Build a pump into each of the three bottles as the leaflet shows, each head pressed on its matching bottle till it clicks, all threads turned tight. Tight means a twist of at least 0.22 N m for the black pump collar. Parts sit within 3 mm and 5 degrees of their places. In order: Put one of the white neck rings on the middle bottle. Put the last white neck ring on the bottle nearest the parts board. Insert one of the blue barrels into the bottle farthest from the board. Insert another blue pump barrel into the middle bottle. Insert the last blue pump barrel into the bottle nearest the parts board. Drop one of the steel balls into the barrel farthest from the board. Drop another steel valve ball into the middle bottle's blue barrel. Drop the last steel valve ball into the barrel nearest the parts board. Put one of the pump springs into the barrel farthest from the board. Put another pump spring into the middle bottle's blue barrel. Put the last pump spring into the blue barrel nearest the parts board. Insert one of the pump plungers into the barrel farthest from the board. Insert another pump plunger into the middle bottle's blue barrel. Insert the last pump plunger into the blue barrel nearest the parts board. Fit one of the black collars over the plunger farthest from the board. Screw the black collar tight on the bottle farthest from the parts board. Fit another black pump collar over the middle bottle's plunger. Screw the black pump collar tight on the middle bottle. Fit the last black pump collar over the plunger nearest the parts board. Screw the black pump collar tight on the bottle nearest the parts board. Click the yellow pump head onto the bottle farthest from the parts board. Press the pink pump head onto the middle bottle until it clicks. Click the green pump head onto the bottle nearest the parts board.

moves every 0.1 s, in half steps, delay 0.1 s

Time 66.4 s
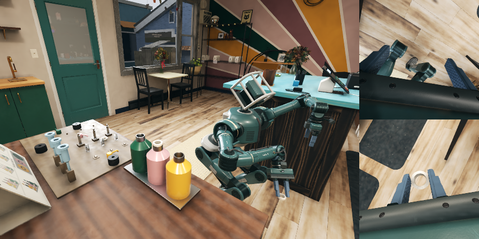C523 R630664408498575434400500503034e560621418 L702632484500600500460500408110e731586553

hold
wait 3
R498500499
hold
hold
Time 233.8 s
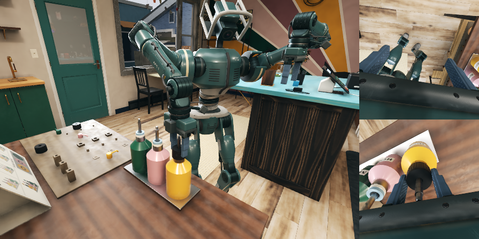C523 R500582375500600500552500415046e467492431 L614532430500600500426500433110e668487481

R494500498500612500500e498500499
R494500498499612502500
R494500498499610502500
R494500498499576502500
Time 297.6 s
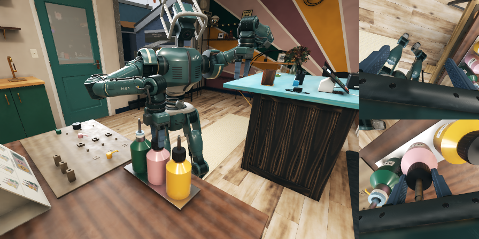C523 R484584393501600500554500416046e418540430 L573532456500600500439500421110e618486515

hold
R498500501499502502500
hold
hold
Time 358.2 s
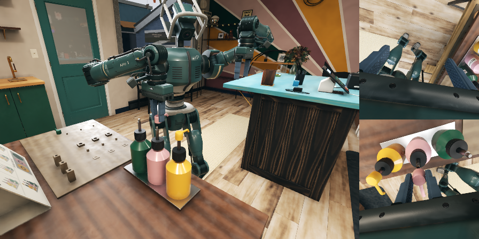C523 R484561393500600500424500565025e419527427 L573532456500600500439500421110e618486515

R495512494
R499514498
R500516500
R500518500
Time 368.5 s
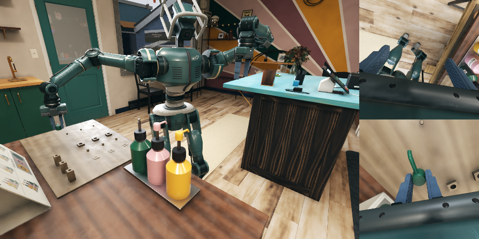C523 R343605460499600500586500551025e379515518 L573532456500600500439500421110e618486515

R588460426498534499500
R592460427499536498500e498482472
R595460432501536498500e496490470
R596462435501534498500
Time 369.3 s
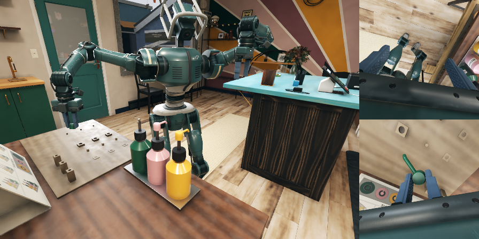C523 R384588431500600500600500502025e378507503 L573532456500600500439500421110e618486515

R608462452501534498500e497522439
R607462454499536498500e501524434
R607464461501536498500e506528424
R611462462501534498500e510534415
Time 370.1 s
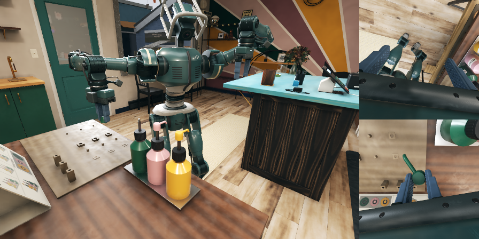C523 R430570413500600500588500452025e380519470 L573532455500600500439500421110e618486515

R606464481501532498500
R594470486501530498500
R571480492501522498500
R549488496500514500500
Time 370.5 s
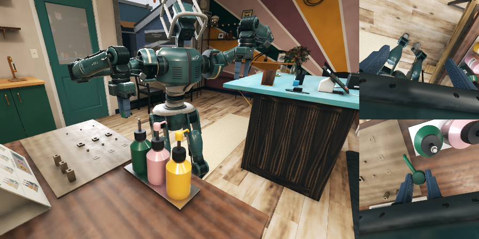C523 R453562409500600500574500432025e392529449 L573532455500600500439500421110e618486515

R524494497500508500500
R509498498
hold
hold
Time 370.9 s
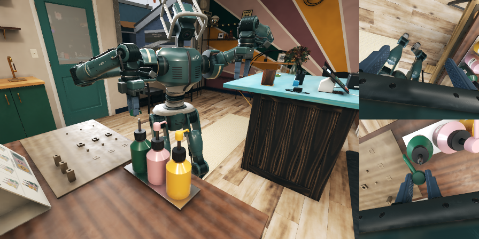C523 R459560408500600500569500427025e397530444 L573532456500600500439500421110e618486515

R500486500510512488500
R500476500520526475500
R497492495526538462500
R494514492526540460500
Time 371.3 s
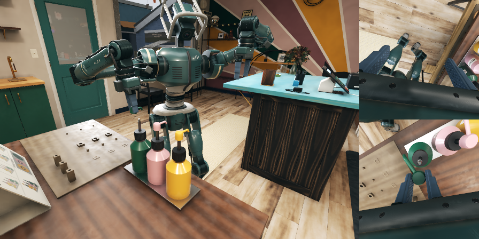C523 R460558408513599508559499419025e396530445 L573532456500600500439500421110e618486515

R496516493516526473500
R499506498505510491500
R500500500
R500500500500500500500
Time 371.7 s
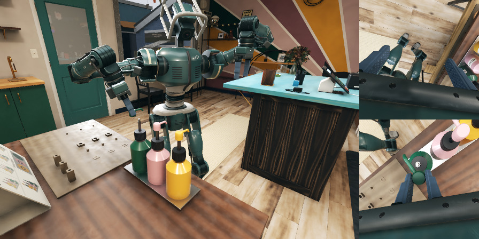C523 R459560407531594515545500411025e391529451 L573532456500600500439500421110e618486515

R502500501
R512504508
R525508516500498500500
R525510516
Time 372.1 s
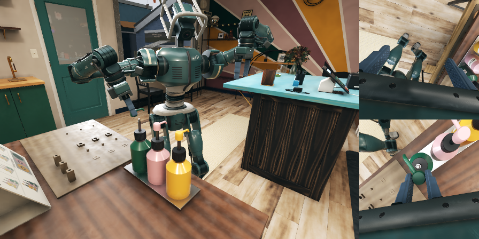C523 R461561408531594515545500411025e391529451 L573532456500600500439500421110e618486515

R518510509
R509512505
R504514501
R500516500
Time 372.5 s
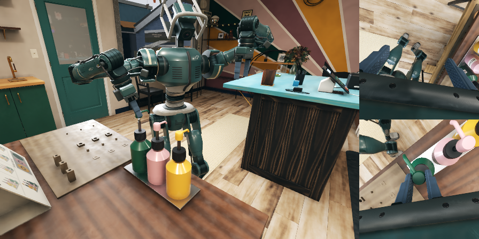C523 R464563410531594515546500411025e392530450 L573532456500600500439500421110e618486515

R500518500
R500512500
hold
hold
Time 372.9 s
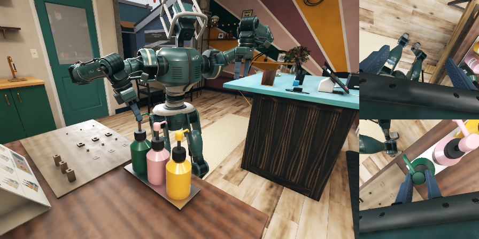C523 R464566410531594515546500411025e391530450 L573532456500600500439500421110e618486515

R500500500
hold
R500504500
R500508500
R500512500
R498514499
R498516499
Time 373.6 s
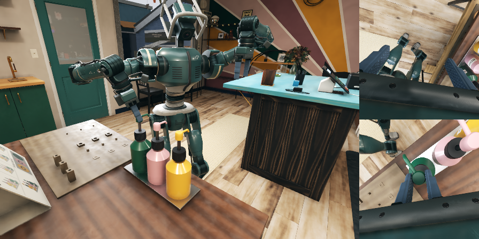C523 R464567410531594515546500411025e391530451 L573532456500600500439500421110e618486515

R500518500
hold
hold
hold
hold
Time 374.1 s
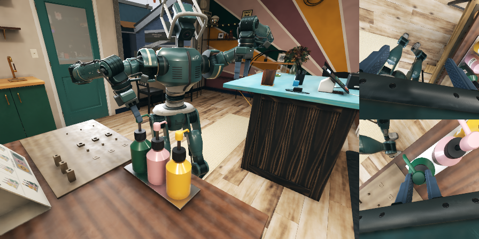C523 R464568410531594515545499411025e391530451 L573532456500600500439500421110e618486515

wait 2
R500514500
R500510500
R500506500
R500502500
R500498500
R500494500
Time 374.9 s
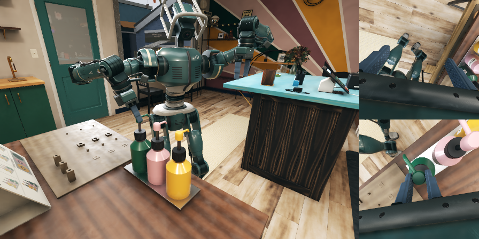C523 R464568410531594516546500411025e391530451 L573532456500600500439500421110e618486515

hold
R500496500
hold
hold
R500500500
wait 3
R500500500500500500531
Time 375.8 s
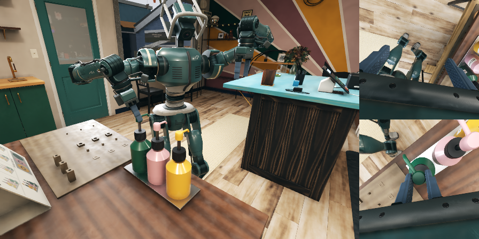C523 R464567410531594515546500411025e391530451 L573532455500600500439500421110e618486515

hold
hold
hold
hold
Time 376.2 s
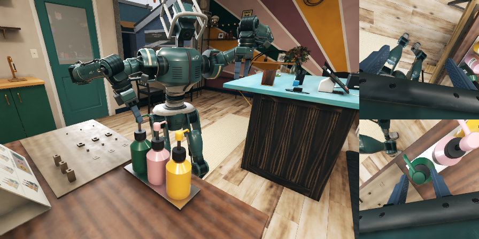C523 R464567410531594515546500411049e391530451 L573532456500600500439500421110e618486515

hold
R500488500
R500458500
R502426501
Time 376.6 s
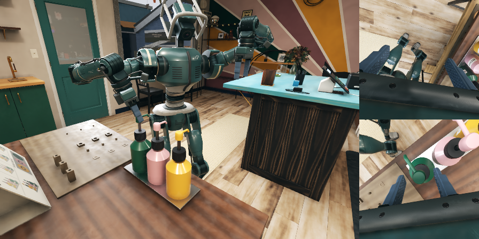C523 R464565410531594515546500411056e391530451 L573532456500600500439500421110e618486515

R501400502
R501396502
R502414501
R500442500
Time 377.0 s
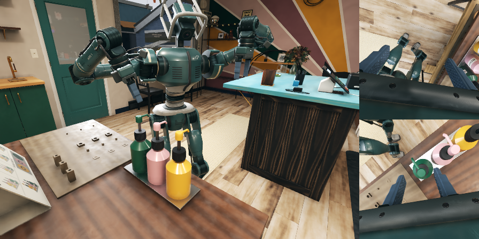C523 R464544410530594515545499411056e395529446 L573532456500600500439500421110e618486515

R500474500
R500494500
hold
hold
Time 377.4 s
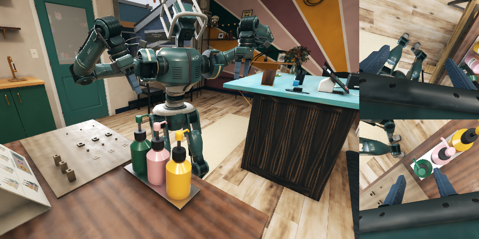C523 R464539410530594515545500411056e398528443 L573532456500600500439500421110e618486515

hold
R500500500
hold
hold
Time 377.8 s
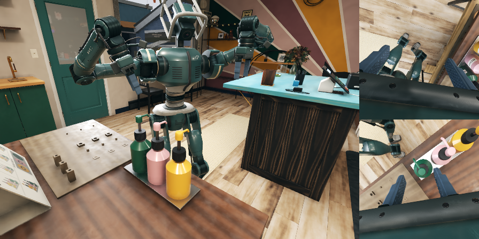C523 R464539410530594515545500411056e398528443 L573532456500600500439500421110e618486515

hold
hold
hold
hold
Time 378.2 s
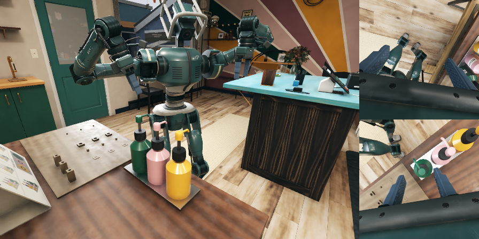C523 R464539410530594515545500411056e398528443 L573532456500600500439500421110e618486515

done
